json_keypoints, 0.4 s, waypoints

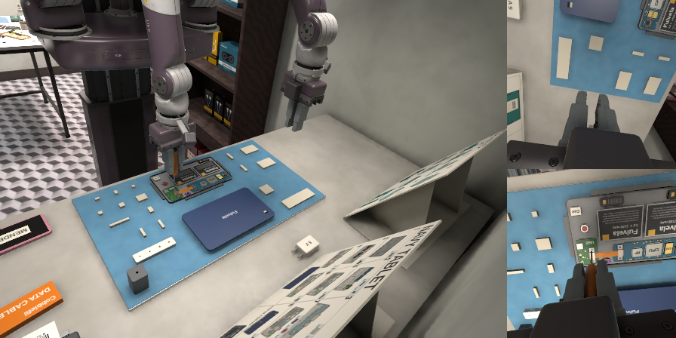R 385 -66 97, 0 0 -100, -7 100 0, 16. L 514 201 217, 0 0 -100, -100 1 0, 14. Base. Camera 932 -361 578, -55 58 -60, 64 75 14
{"right": {"points": [384.6, -65.9, 217.2, 386.3, -83.9, 97.2, 383.8, -47.9, 97.2]}, "left": {"points": [514.1, 200.6, 336.6, 497.1, 201.1, 216.6, 531.3, 200.8, 216.6]}, "base": [0.0, 0.0, 0.000]}

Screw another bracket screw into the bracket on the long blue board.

{"right": {"points": [384.8, -67.0, 217.8, 386.6, -80.6, 97.7, 383.3, -51.8, 97.9]}, "left": {"points": [514.4, 200.7, 336.4, 497.4, 201.1, 216.4, 531.6, 200.8, 216.4]}, "base": [0.0, -0.1, 0.000]}
